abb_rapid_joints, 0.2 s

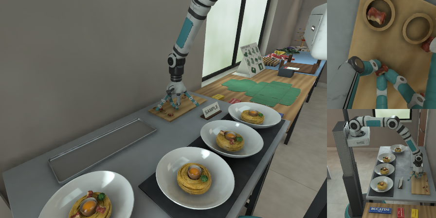R joints 18 80 69 0 31 27, 630 -185 24, 0 0 -100, 70 -71 0, 13, tips 0 -15 147, 111 -36 131, 8 11 147, -8 12 146, -111 -36 131. Torso joints 969. Base. Camera 201 557 456, 51 -73 -46, -83 -56 -3
MoveAbsJ [18.1,80.1,68.6,0.3,31.3,26.9], vmax, fine, tool0;
g_MoveTo 12.9;
Set_thumb [0.0,-15.3,146.9];
Set_index [111.2,-35.9,130.8];
Set_middle [7.9,11.4,147.0];
Set_ring [-7.9,11.8,146.3];
Set_little [-111.2,-36.1,130.8];
Set_torso [968.9];
Set_base [0.0,0.0,0.0];

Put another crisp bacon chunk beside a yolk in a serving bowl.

MoveAbsJ [18.1,75.7,73.1,0.3,31.2,26.8], vmax, fine, tool0;
g_MoveTo 0.1;
Set_thumb [0.0,-12.0,145.3];
Set_index [109.6,-35.5,132.4];
Set_middle [6.4,8.8,145.6];
Set_ring [-7.9,9.8,146.4];
Set_little [-109.5,-35.6,132.5];
Set_base [0.0,-0.1,0.0];
